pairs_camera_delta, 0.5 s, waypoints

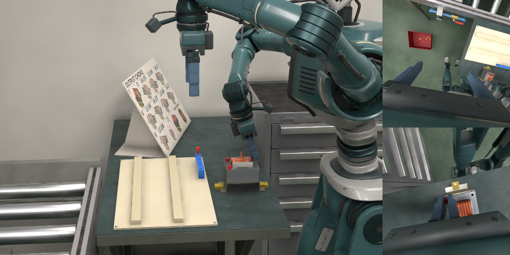R 195 79 1971, 31 89 34, 7 33 -94, 10. L 2 -96 1394, 1 95 31, -7 -31 95, 110. Base. Camera 788, -1 -95 -31

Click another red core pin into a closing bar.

R: position x=+1 y=+10 z=+4 rotation rx=-0.1 ry=+0.0 rz=+0.0 grip=-10 | L: position x=+0 y=+0 z=+0 | base forward=+0 left=+0 turn_left=+0.0
